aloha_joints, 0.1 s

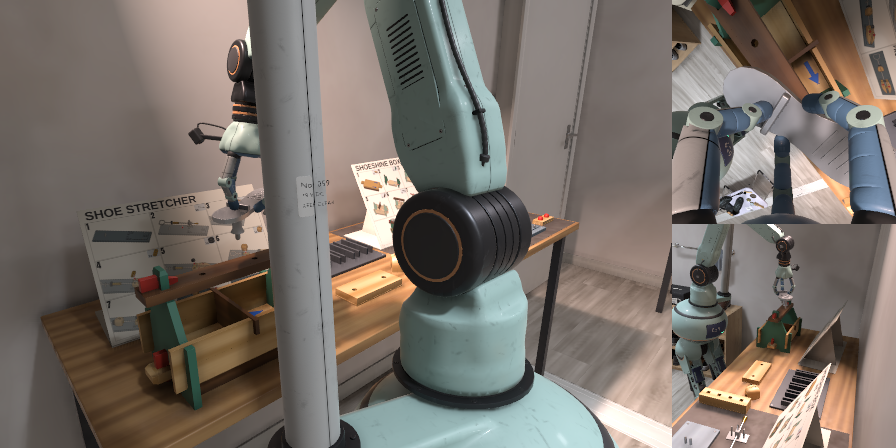R joints -18 9 106 10 60 59, 395 179 307, -7 17 -98, 69 -71 -18, 38, tips 0 -21 143, 26 13 146, -27 13 146. Torso joints 299. Base. Camera -395 312 510, 88 -36 -30, -38 -92 -1
[-0.322, 0.162, 1.845, 0.179, 1.052, 1.037, 0.27, 0.000, -0.021, 0.143, 0.026, 0.013, 0.146, -0.027, 0.013, 0.146, 0.299, 0.000, 0.000, 0.000]

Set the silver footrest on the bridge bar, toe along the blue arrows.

[-0.404, 0.177, 1.890, 0.228, 0.979, 1.326, 0.16, 0.000, -0.011, 0.139, -0.008, 0.004, 0.128, 0.007, 0.004, 0.128, 0.299, 0.000, 0.000, 0.000]
